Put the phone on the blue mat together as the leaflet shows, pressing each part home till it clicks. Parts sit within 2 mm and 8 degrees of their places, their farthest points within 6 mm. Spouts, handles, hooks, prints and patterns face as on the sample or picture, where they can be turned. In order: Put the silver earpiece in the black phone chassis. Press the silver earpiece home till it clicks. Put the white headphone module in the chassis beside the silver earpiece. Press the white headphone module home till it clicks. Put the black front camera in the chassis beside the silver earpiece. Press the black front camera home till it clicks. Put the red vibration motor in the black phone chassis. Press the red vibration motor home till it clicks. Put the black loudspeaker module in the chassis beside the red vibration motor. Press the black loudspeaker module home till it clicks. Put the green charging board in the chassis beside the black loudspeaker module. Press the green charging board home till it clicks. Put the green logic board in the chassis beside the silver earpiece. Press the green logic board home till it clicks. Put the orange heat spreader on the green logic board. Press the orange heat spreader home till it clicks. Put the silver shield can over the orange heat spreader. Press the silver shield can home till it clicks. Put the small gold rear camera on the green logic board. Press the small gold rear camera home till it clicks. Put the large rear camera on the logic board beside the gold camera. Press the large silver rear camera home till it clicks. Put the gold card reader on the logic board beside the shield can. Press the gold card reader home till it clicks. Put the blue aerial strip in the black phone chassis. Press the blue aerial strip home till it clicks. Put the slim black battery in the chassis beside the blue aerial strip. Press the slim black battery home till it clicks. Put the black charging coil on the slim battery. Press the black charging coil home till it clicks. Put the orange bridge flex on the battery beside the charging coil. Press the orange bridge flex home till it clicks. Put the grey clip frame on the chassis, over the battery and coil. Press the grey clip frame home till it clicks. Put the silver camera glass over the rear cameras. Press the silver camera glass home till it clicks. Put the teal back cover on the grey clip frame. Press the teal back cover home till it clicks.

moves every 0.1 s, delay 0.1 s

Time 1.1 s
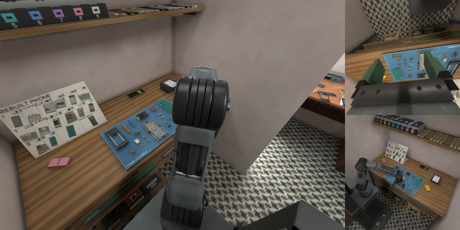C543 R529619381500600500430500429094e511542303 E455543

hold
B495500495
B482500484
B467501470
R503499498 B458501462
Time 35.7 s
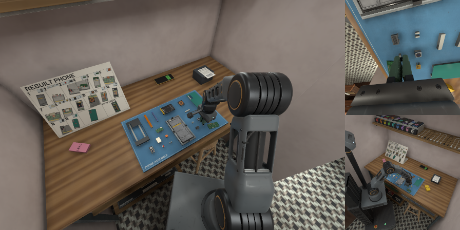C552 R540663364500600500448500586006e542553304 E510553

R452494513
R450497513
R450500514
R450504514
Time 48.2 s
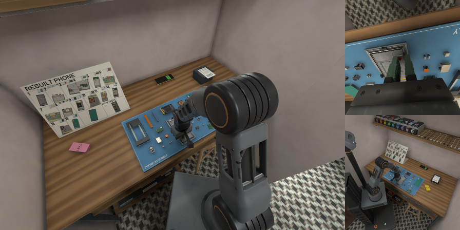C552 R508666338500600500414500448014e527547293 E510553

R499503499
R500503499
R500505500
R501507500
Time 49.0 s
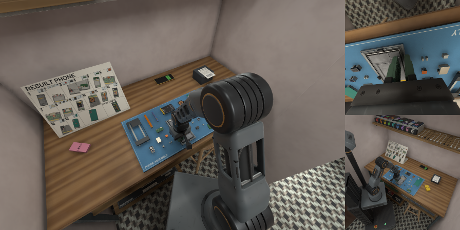C552 R507668338500600501414501448014e526548295 E510553

R501516499
hold
R501515499
R501508499
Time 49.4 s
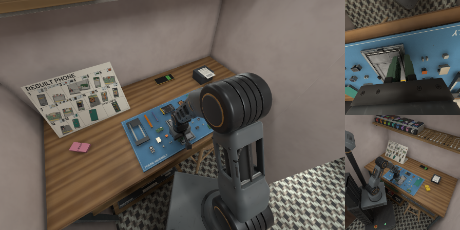C552 R507668338501600501414502448013e526548295 E510553

R500501500
R500500500
hold
hold
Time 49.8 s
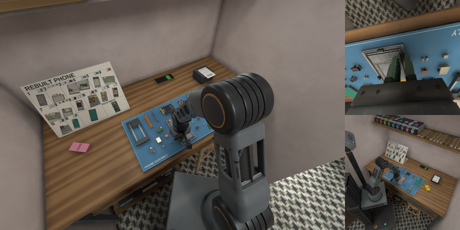C552 R507667338501600500414501448014e527548294 E510553

R501495500500500500518
R501490501
R505487504
R511488509
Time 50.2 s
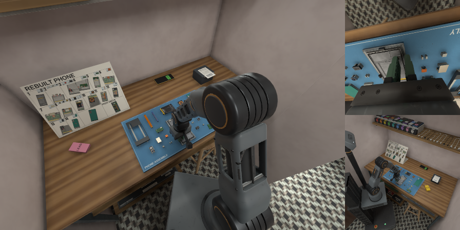C552 R508664338501600500414501448027e528546292 E510553

R520490516
R528492522
R531496525
R532499525
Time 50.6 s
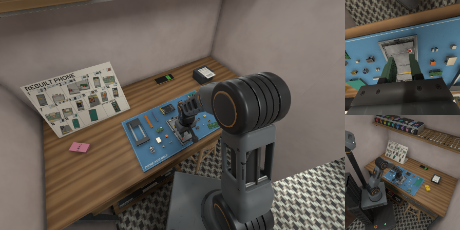C552 R517660345500600500414500448032e533546294 E510553

R531502524500500500500
R530504524
R523507518
R514507511
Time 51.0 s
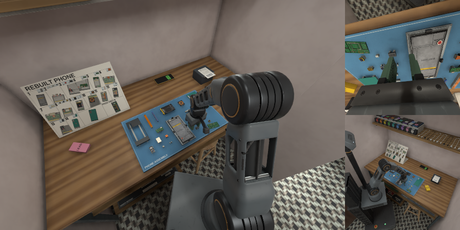C552 R530662356500600500414500448032e538550300 E510553

R506505505
hold
hold
hold
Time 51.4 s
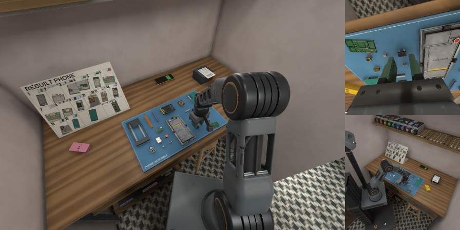C552 R533663358500600500414500448032e539551301 E510553

R500504500
R500508500
R500510500
R499509500
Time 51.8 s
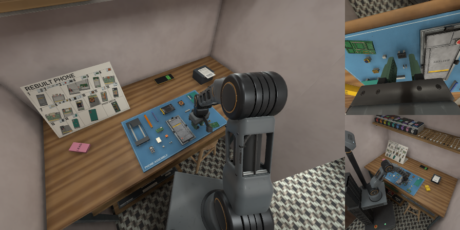C552 R532666358500600500414500448032e539552303 E510553

R499507500
R500504500
hold
R500501500
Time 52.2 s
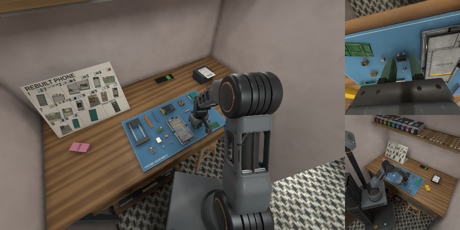C552 R532668358500600500414500448032e538553304 E510553

R500501500
hold
R500500500500500500483
hold
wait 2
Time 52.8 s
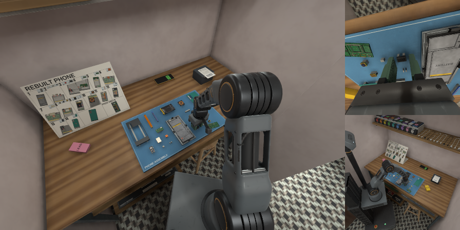C552 R532668358500600500414500448026e538553304 E510553

hold
hold
hold
R500495500500500500495
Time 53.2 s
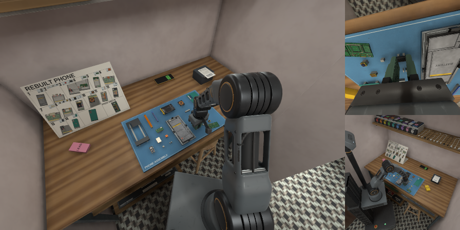C552 R532668358500600500414500448019e538553304 E510553

R500490499
R495488494
R488489488
R477492478
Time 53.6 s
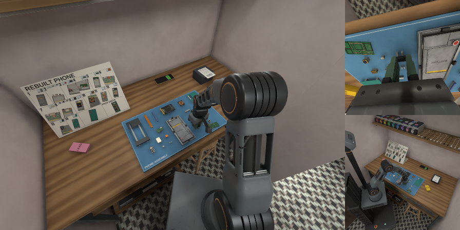C552 R529663354500600500414500448019e538550300 E510553

R469495470
R465498466
R467501467
R475505475
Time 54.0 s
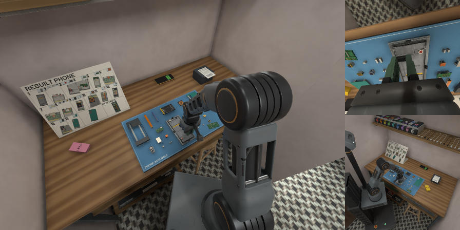C552 R516663342501600500414501448019e532546292 E510553

R484507484
R493504493
hold
R500500500
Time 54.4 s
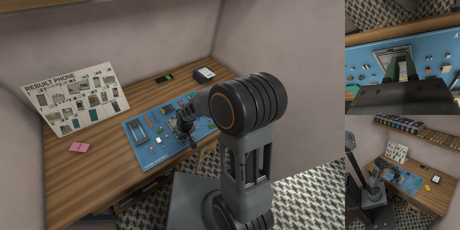C552 R512665337500600500414500448019e530546291 E510553

hold
hold
R500503500
R500506501
R500507501
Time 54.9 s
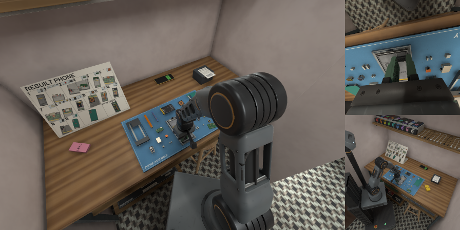C552 R512666337500600500414500448019e529547293 E510553

R500505500
R500503499501500500500
R500502500
hold
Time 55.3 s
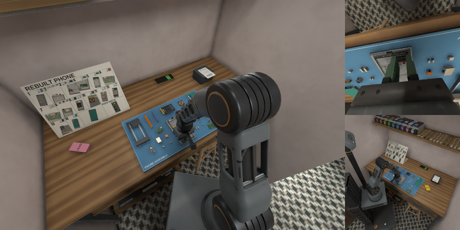C552 R512668337500600501414501448019e529547293 E510553

hold
R500501500500500500510
R500500500500500500505
hold
hold
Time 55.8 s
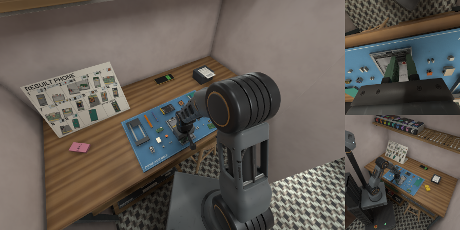C552 R512668337500600501414501448028e529547293 E510553

R501499500
R501496500
R498494499
R495495497
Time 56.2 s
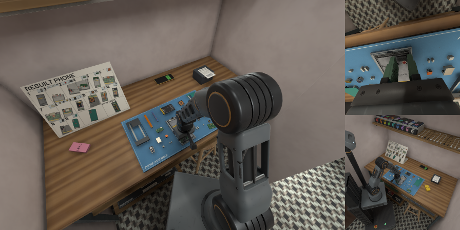C552 R511666337500600501414501448024e529547292 E510553

R493498495
R492501495
R493502496
R496503498
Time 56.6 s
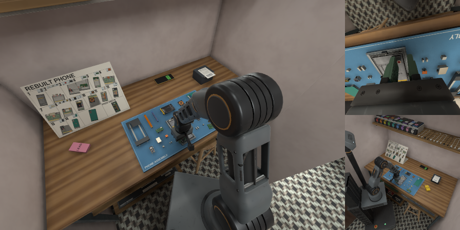C552 R508666335500600501414501448024e528546291 E510553

R499504499
R500505500
R500506500
R500508500
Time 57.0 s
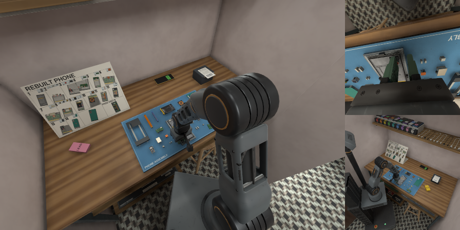C552 R508667335501600501414501448024e527547292 E510553

R500509500
R500511500
R500513499
R500515499
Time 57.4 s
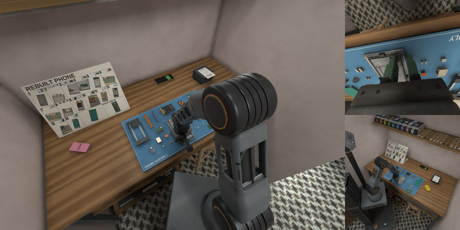C552 R508667336501600502414502449024e527547293 E510553

R500516499
R500517499
R500512499
R500505500
